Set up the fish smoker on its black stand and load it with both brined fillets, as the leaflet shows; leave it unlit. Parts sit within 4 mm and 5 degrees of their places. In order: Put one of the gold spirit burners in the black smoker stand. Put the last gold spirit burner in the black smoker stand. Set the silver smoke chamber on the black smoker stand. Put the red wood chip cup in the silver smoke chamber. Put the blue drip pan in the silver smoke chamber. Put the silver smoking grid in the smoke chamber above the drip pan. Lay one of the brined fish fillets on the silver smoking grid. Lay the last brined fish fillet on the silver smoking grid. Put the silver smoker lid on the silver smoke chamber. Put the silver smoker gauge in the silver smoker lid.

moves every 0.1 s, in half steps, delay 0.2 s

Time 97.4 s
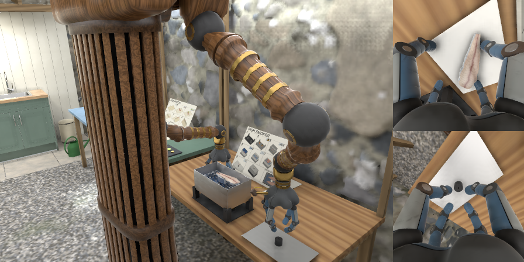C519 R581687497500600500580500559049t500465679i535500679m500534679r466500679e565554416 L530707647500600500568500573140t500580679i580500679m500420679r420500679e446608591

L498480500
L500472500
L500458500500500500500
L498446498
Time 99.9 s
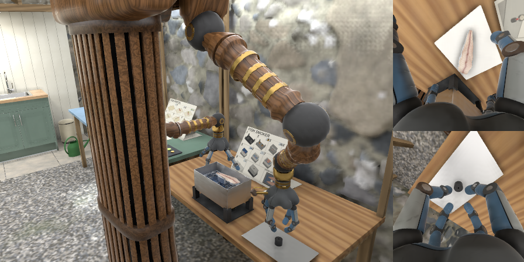C519 R581687497500600500580500559049t500465679i535500679m500534679r466500679e565554416 L530685647500600500568500573187t500603679i646500657m500397679r355500658e442608591

L510408500498466500500t500498500
L514422499498460500500t500498501i499500501m500505501r501500501
L516446499498456502500t500500499i500501500m500500499r499500500e536496494
L514486499498458502500t500498501i499500501m500505501r500500501e531496493
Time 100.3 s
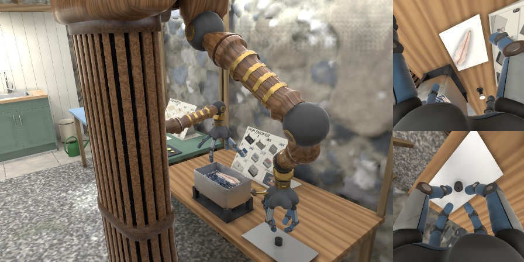C519 R581687497500600500580500559049t500465679i535500679m500534679r466500679e565554416 L533665647501600500543499590178t500600679i646500657m500402679r355500658e444608591

L514526499500460500500t500500499i501500500m500498499r499500500
L508564500500466500500m500498500
L506588499500474500500
L506600499500476500500
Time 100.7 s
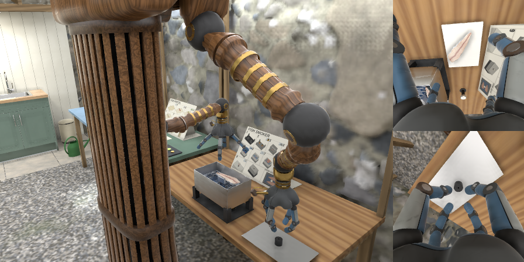C519 R581687497500600500580500559049t500465679i535500679m500534679r466500679e565554416 L536671646500600500518500598177t500599679i646500657m500402679r354500658e448607590

L506602499500480498500
L504596499502484498500
L502588500502488498500
L500570500
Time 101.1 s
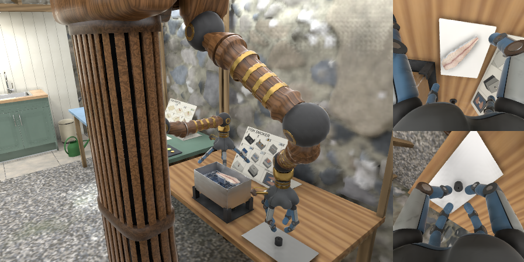C519 R581687497500600500580500559049t500465679i535500679m500534679r466500679e565554416 L538694646499600499502501600179t500599678i646500657m500401679r354500658e452607590

L498550500
L496530499
L496516499
hold
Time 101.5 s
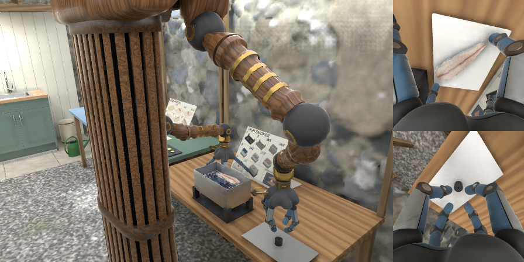C519 R581687497500600500580500559049t500465679i535500679m500534679r466500679e565554416 L538706646500600499500501600179t500599678i646500657m500401679r354500657e455606591

L498502500
hold
hold
Lt500496500m500502500
